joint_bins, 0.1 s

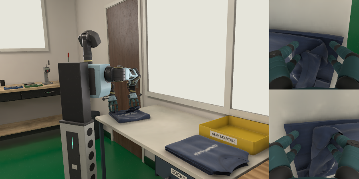R joints 87 1 -123 43 -69 81 -12, 546 -112 49, -18 -21 -96, -61 -75 28, 66, tips 19 -42 131, 19 41 131, -19 42 131, -19 -42 131. L joints 83 27 -108 100 -85 62 121, 388 19 48, -17 -21 -96, 60 75 -27, 67, tips 19 41 131, 19 -42 131, -19 -42 131, -19 41 131. Torso joints 716. Base. Camera -1159 -977 532, 88 44 -16, 45 -89 -3

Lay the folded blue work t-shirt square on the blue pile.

133 135 128 143 126 120 134 152 128 128 128 128 128 128 128 128 128 128 128 128 130 124 127 129 124 130 133 168 128 133 128 128 124 128 128 124 128 128 133 128 128 128 128 128
